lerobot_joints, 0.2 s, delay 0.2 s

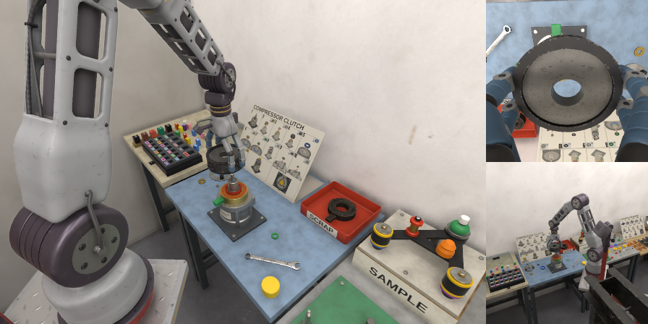R joints 24 20 119 1 40 -66, 666 -186 262, 1 1 -100, 75 66 1, 107, tips 20 -61 147, 18 62 147, -18 62 147, -18 -61 147. Torso joints 479. Base. Camera -16 -313 709, 82 9 -56, 7 -100 -6
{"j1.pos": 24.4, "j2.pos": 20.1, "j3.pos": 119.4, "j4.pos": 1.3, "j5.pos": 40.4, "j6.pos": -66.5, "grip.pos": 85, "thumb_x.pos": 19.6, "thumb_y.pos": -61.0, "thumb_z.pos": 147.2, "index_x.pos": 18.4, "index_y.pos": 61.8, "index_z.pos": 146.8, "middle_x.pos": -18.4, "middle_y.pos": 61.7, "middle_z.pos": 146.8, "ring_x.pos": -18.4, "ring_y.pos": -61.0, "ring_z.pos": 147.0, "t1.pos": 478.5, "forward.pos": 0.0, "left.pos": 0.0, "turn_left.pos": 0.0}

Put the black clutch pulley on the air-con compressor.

{"j1.pos": 26.7, "j2.pos": 24.2, "j3.pos": 121.3, "j4.pos": 0.9, "j5.pos": 34.5, "j6.pos": -68.6, "grip.pos": 73, "thumb_x.pos": 18.8, "thumb_y.pos": -20.7, "thumb_z.pos": 144.9, "index_x.pos": 18.4, "index_y.pos": 0.2, "index_z.pos": 137.6, "middle_x.pos": -18.4, "middle_y.pos": -0.4, "middle_z.pos": 136.8, "ring_x.pos": -18.4, "ring_y.pos": 0.6, "ring_z.pos": 136.8, "t1.pos": 478.6, "forward.pos": 0.0, "left.pos": 0.0, "turn_left.pos": 0.0}
